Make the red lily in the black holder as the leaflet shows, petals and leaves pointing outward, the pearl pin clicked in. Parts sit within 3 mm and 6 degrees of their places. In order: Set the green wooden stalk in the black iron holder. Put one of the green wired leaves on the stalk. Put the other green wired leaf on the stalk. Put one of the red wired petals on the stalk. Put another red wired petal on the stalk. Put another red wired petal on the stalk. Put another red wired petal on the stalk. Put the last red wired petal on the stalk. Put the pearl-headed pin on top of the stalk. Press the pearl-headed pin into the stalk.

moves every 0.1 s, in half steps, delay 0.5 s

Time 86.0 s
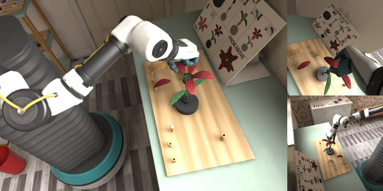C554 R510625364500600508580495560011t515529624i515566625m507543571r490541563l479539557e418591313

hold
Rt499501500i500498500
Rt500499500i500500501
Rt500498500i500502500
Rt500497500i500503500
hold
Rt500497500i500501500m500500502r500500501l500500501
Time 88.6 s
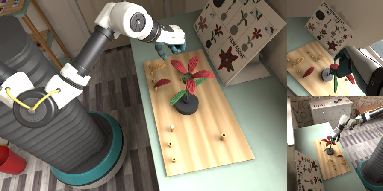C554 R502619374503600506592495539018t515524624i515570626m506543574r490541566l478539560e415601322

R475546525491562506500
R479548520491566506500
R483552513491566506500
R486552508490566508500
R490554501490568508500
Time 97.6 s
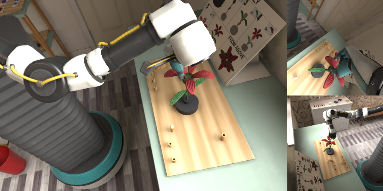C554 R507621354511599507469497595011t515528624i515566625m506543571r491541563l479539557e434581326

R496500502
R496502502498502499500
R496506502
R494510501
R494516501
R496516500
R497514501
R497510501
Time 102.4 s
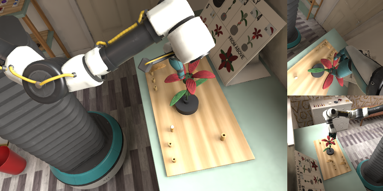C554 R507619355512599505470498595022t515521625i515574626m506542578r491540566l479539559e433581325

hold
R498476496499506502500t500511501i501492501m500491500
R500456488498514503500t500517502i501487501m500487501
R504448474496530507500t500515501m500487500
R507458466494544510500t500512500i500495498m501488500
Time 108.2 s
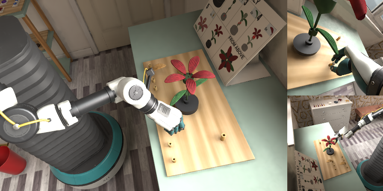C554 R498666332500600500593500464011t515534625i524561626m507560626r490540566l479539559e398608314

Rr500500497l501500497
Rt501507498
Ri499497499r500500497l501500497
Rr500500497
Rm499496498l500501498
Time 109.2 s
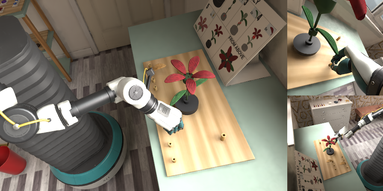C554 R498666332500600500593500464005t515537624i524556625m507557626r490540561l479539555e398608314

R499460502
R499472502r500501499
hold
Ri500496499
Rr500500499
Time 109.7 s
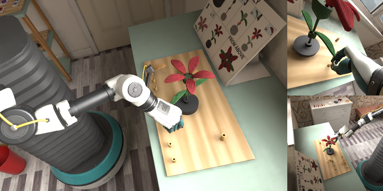C554 R498662332500600500593500464005t515537624i523556625m506557625r490541560l479541554e399606312

hold
Rt500508498i499497499l500501499
hold
hold
R500476500
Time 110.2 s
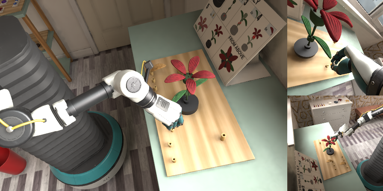C554 R498658332500600500593500464004t515537624i524555625m506557625r490542559l478540553e400603309

R502450501497500501500
R506422499493500503500
R509402501491500504500
R514386504488500504500
R517380510489500507500
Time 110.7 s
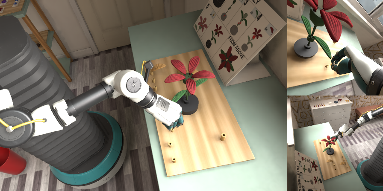C554 R498658332500600500593500464004t515537624i524555625m506557626r490542558l478541552e400603309

R523376524490500508500
R529384537
R537402558505500503500
R541428575513500501500
R544466586517500499500
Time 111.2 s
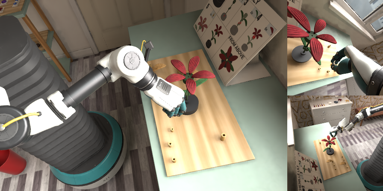C554 R500636332498600493593500464004t515537624i524555625m506557626r490542558l478541552e406593303

R538502582518500497500
R529530563515500498500
R520540543511500497500
R510538522507500497500
R504526509
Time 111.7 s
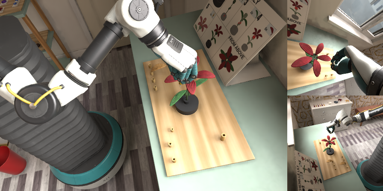C554 R509612344494600497593504464004t515537624i524555625m506557626r490542558l478541552e420595320

R499514502
hold
hold
hold
hold
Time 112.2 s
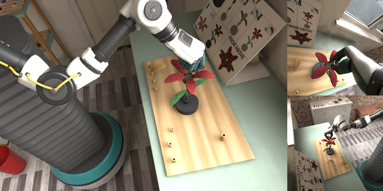C554 R516620357496600507593506465004t515537624i524555625m506557626r490542558l478541552e424600337

R497496501
hold
hold
R494496501
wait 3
R497498501
R496500502498500499500t499507498i499496499r499500499
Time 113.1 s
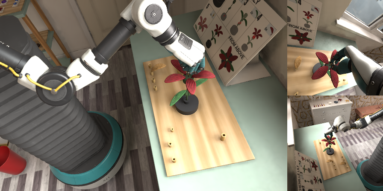C554 R516621357496600507593506465004t515537624i524555625m506557626r490542558l478541552e423601337

R496504502
R496504502
R496506502
R497504501
R497502501
hold
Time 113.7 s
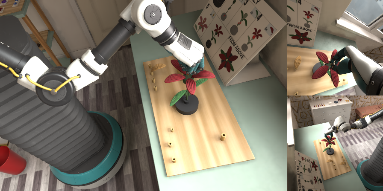C554 R515622357496600506593506465004t515537624i524555626m506557626r490542557l478541552e423601337

R497500501
hold
hold
R497502501t501510497i499496498m500495499
R496504500t501515495i498494497m500493497
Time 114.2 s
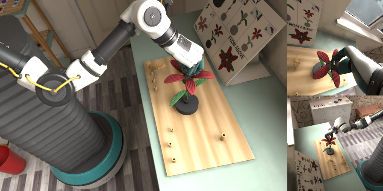C554 R515623357497600506593505465004t514537625i524554626m506557625r490542557l478541552e422602337

R496508500t502518493i498493496m500492496
R497508501i498493497m500491496r500501499l500500499
R497510501500500500500
R496510502
R496512502
R497516501
R497518501
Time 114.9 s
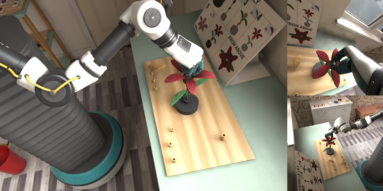C554 R515624357497600506593505465003t514537624i523554625m506557626r490542557l478541552e422602337

R497518501
R496518502
hold
hold
hold
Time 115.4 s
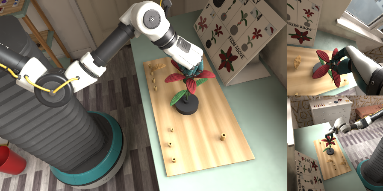C554 R515625357498600506594504465003t514538624i523554625m507557626r490543556l478541551e421603337

hold
R496506502497500501500t502515495i499494498m499493497r500500499
R496506502496500500500t502513496
R496504502496500500500t501511497i499495499m500494498
R495502504496500500500t501510497i499496499
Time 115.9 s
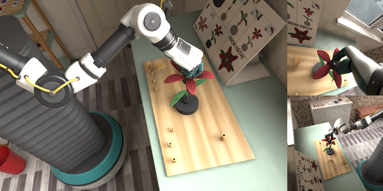C554 R515626357497600506594505465003t514538624i523554625m507557626r490543556l478541551e421603337

R495500504494500499500t501510497m500495498
R497498505494500499500t501509497
R497496505
R497494505496500500500m500495498
R496492507t501508498i499497499l501500500
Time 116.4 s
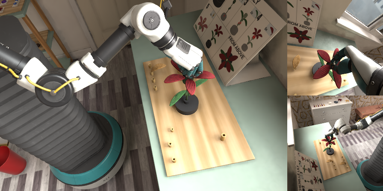C554 R515626357498600504594503465003t514537624i523554625m506557626r490543556l478541551e421603338

R495490509r500500501
R494490506501500498500
hold
Rl500500501
hold
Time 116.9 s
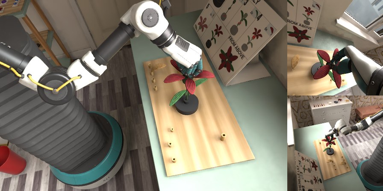C554 R515626358499600500593501464004t514537624i523554625m506557626r490543556l478541551e420604340

hold
R499496502500494500500
R497496501500488500500
R498496499500482500500
R497496498500476500500
R499494497500468500500
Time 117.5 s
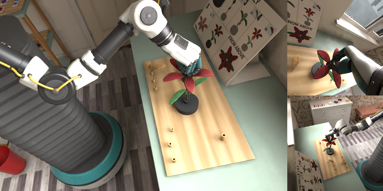C554 R514625359499600500593501464004t515537625i523555625m506557626r490543557l478541552e420605341

R498494499501462498500
R498496499501458498500
R497496501500456500500
R497496501500454500500
R497496501501454498500
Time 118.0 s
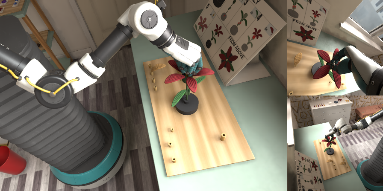C554 R514625358499600500598501479004t515537625i523555625m506557626r490543557l478541552e420604337

R497498501501454498500
R497496501500456500500
R497496501502458501500
R497496501503460499500
R497496501501464498500
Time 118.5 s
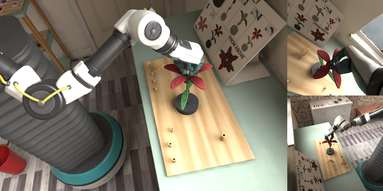C554 R515625358499600499599501517004t515537625i523555625m506557626r490543557l478541552e419600326

R497496501500470500500
R497496501500476500500
R498496503500480500500
R497498501500486500500
R497500501500492500500
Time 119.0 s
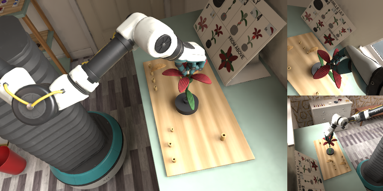C554 R515625358500600500585500552004t515537625i523555625m506557626r490543557l478541552e420593318

R497500501500496500500
hold
hold
hold
hold
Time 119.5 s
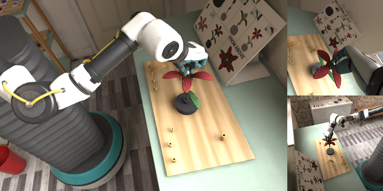C554 R515625358500600500575500567004t515537625i523555625m506557626r490543557l478541552e422591317

Rt501504499i500498499m500497499
Rt501500500i500499500m500499500
Rt500498500i500502500m500502500
Rt500496500i500504500m500504500
hold
Rt500499500i500502500
Ri500501500m500500499r500500503l500500502
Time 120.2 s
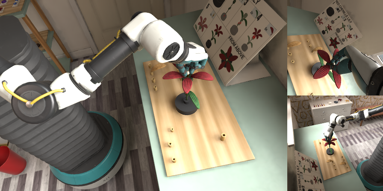C554 R515626358500600500574500568004t515537625i524555625m506557626r490543557l478541552e422591317

Ri500501500m500499499r500498506l501498505
R497488501r500499504l500499504
R497474501m500499500r500500503
R497454501r500500502l500500502
R497438501r500500502
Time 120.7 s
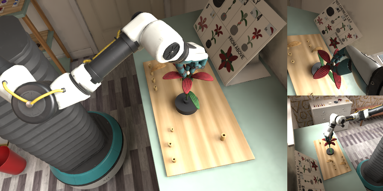C554 R515626358500600500574500568012t515533625i524559626m506561626r490543557l478541552e422591317

R497434501r500500502
R497444501r500500501l501500501
R496462502r500499501
Rr500499501
Rl500499501
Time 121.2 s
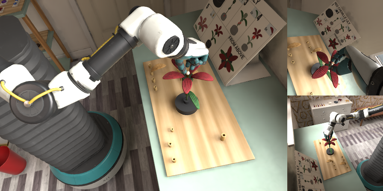C554 R515620358500600500574500568011t515533625i524560626m506560626r490542563l478540557e423589316

R499496502
R499496502
hold
hold
Rt504502500i501505501m500501500
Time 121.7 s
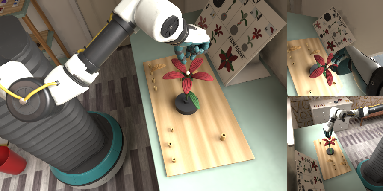C554 R514611358500600500574500567011t515533625i524560626m506560626r490541565l479540559e425585315

Rt527512496i503524502m500515504r500499507l501500501
Rt545530484i504556492m500548504r499507532l500499513
Rt543545469i503565480m499574489r494547553l492522540
Rt519551459i500551473m498569475r494592531l483565536
Rt495542465i499527479m498539477r494589499l479576511
Rt493522479i499512489m499514488l488555487
Rt495506495i498500501m499502498l498518491
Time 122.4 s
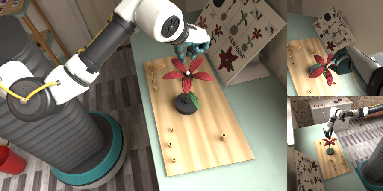C554 R515611358500600500574500568015t524537625i525569627m506564627r490540567l478539560e425585315

Rt500492506i493480517m499483512r500495504l500504497
Rt494478513i490448528m499430516r502457517l503480511
Rt482466512i493422521m501403483r505414498l510444509
Rt469459501i498427505m503424454r506416460l516427478
Rt472466493i500460497m502469456r505452451l513449458
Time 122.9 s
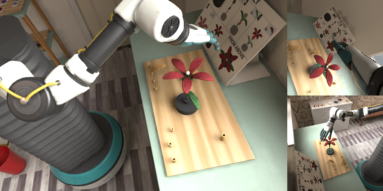C554 R515611358500600500574500568029t561601575i527641599m505648607r483637606l459613594e425585315

Rt480478492i501487497l509482466
Rt491492495i501496499m500499494
Rt496497498r500500494l501500495
R494498506498496499500i500498500r500501495
R487500510497488498500t499498500m500500499
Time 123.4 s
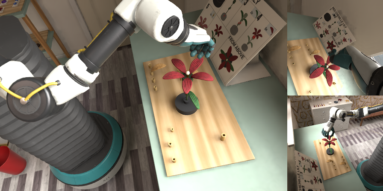C554 R515611358500600500574500568000t541567588i516563628m505549596r488551601l469556597e425585315

R479506520493476496500
R471516524488464493500i500501500
R466528528485454491500
R462534531486448489500
R462530528486448489500i499502501
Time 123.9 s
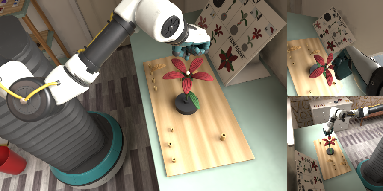C554 R514611358500600499573500568000t522545580i518548625m506543575r490540567l478539561e425585315

R461528525487452490500i499502501
R465526523490458489500
R471524520492466490500
R481522516494474494500
R490518513498482496500
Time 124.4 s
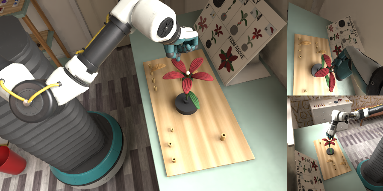C554 R508616364508599491548504588000t521544580i518546624m506543574r490540566l478539560e424588316

R498514508498490499500
R503506507498496499500
R506500506
R506496506
R505496503
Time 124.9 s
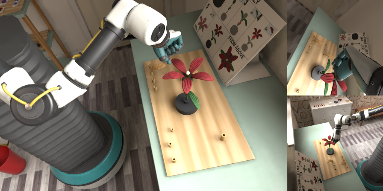C554 R501624369521597487516510598000t521544580i517547624m506543574r490540566l478539560e421593317

R504496505
R504496505
hold
hold
hold
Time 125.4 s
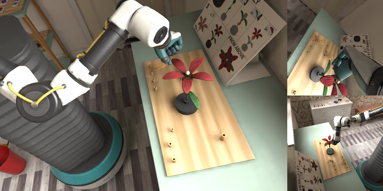C554 R502626370522597487511511599000t521544580i517547624m506543574r490540566l478539560e421595321

hold
hold
R499482509
R505472519499502502500
R527476540495508504500
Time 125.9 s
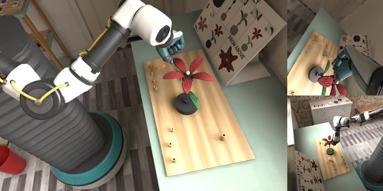C554 R503626371522597487511510599000t521544580i517547624m506543574r490540566l478539560e422595323

R548496555490512505500
R558524562482518510500
R553552551477522511500
R541570537474522512500
R531572519471520508500
R519568507472518507500
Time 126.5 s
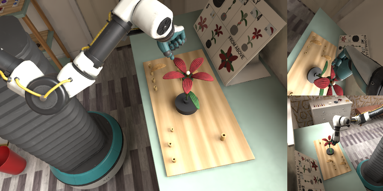C554 R506622374521597486514512598000t521544580i517547624m506543574r490540566l478539560e425596330

R511562497476516504500
R504554490480512502500
R499544486484508499500
R494536482489504498500
R491524480494504499500
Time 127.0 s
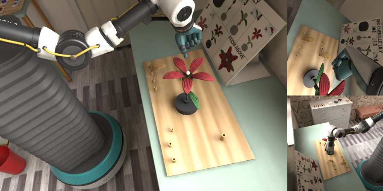C554 R518636384507594465528532591000t521544580i517547624m506543574r490540566l478539560e433591364

R488512485
R486500492
R487496499
R487496499
R487496499
